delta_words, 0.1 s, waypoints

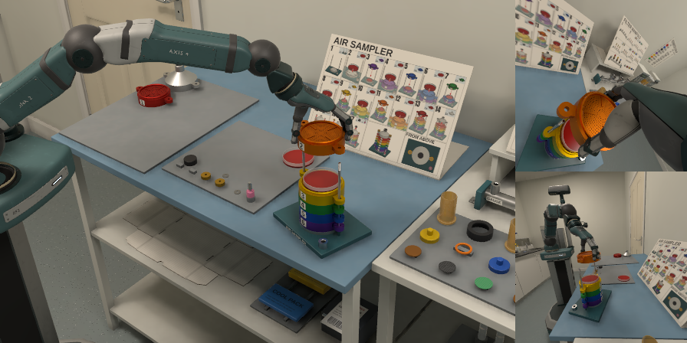R 87 836 1364, 0 100 -1, 100 0 5, 96, tips 15 -3 125, 21 113 119, 4 112 121. Base. Camera 1085, -3 56 83, 100 6 0

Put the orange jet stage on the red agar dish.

R down 19 near 10 tipnear 2 ccw 2 close 11t501534501i499480505m500485502 B501500500
